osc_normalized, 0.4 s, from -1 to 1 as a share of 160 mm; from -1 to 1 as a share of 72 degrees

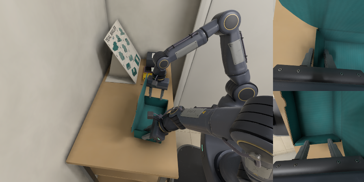R 468 -98 84, 0 11 -99, 100 6 0, 51. L 461 121 41, 58 4 -82, 8 -100 1, 29. Base. Camera 387 474 680, 23 -68 -70, -95 -33 0

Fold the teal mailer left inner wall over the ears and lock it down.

[-0.001, -0.002, 0.000, 0.000, 0.000, 0.000, 0.09, -0.002, 0.024, -0.010, -0.002, 0.001, -0.004, 0.75, 0.000, 0.000, 0.000]
